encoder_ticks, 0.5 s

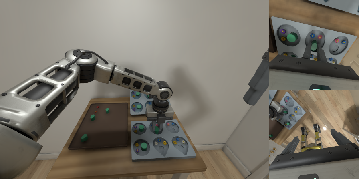R joints 140 37 -102 102 -47 101 -115, 344 -138 334, 0 0 -100, 0 -100 0, 110. L joints 104 23 -118 91 103 -68 91, 469 92 30, 1 -1 -100, 48 -88 1, 20. Torso joints 331. Base. Camera 121 40 430, 78 39 -49, 44 -90 0
3646,2469,890,3209,1513,3196,739,110,3228,2310,709,3081,3221,1278,3084,20,331,0,0,2048

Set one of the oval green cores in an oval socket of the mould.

3646,2469,890,3209,1513,3196,739,110,3226,2303,711,3074,3221,1273,3085,15,331,0,0,2048
